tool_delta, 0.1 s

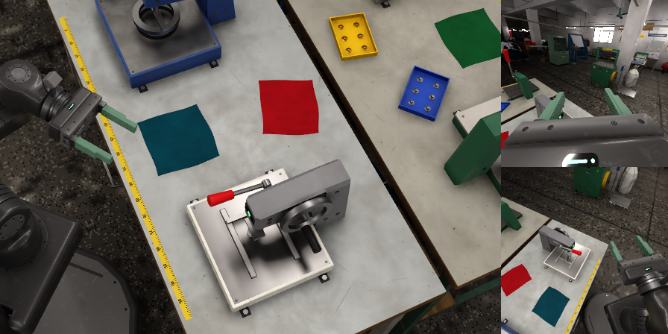R -191 1231 668, 88 13 -47, -45 -17 -88, 76. Camera 2580, 4 89 45, 100 -5 0

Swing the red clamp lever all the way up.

R461487519502480524494
